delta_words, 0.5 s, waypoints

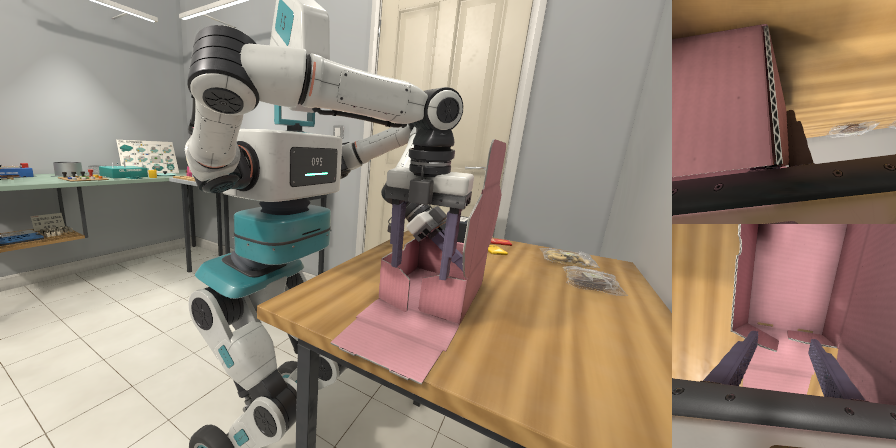R 159 196 526, 4 100 9, 84 1 -54, 76. L 324 259 688, 65 63 -43, 55 0 83, 9. Base. Camera 1090, 1 24 97, 100 -5 0

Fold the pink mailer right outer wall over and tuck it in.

R left 15 up 15 near 25 tipnear 3 ccw 11 tipright 2 close 1 L right 2 down 6 near 2 tipnear 1 tipright 1 close 1 B500500500
